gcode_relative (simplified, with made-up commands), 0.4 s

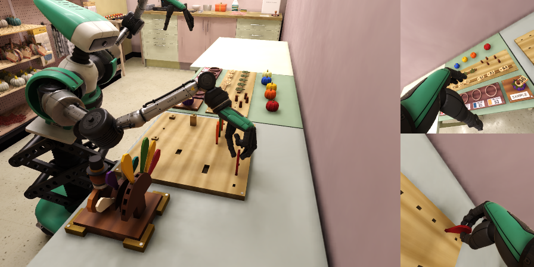R 728 -457 76, -5 -35 -94, 97 -24 3, 11, tips 15 33 124, 24 58 126, 6 59 125, -10 40 66, -22 39 60. L 520 196 312, 0 0 -100, -100 0 0, 96, tips 15 12 123, 21 -106 124, 4 -106 125, -13 -107 122, -28 -104 102. Base. Camera 602 -1051 502, 2 86 -52, 100 -1 2

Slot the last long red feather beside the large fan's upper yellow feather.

T1 G91 G1 X-0.2 Y0.3 Z-2.1 A-0.1 B-0.3 C0.3 S0.0
T1 M100 (thumb) 0.6 2.3 0.1
T1 M100 (index) 0.1 -5.4 -0.3
T1 M100 (middle) 0.0 -4.6 0.1
